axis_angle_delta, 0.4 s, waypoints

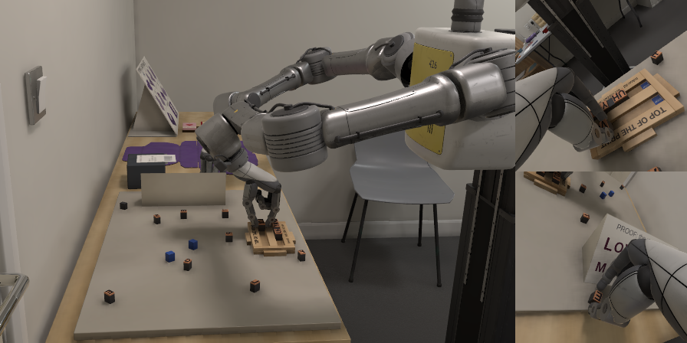R 569 -329 39, 0 0 -100, 46 89 0, 12, tips 15 30 134, 16 70 135, 7 47 80, -11 44 72. L 480 -28 50, -1 0 -100, 100 0 -1, 4, tips 16 -35 135, 17 -64 136, 7 -48 74, -11 -44 65. Base. Camera 646 1223 577, -11 -95 -31, -99 11 3

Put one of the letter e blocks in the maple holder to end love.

right position: 0.0 0.0 0.0; thumb: 0.0 0.1 0.0; index: 0.0 0.0 0.0; middle: 0.0 0.0 0.0; ring: 0.1 0.0 0.0
left position: 0.0 0.0 -0.3; rotation: -0.78 -0.62 0.12 0.1; gripper: 0.0; thumb: 0.0 -0.5 -0.1; index: 0.0 0.5 -0.1; middle: 0.0 0.0 0.0; ring: 0.0 0.0 0.0
base: 0.0 0.0 0.0
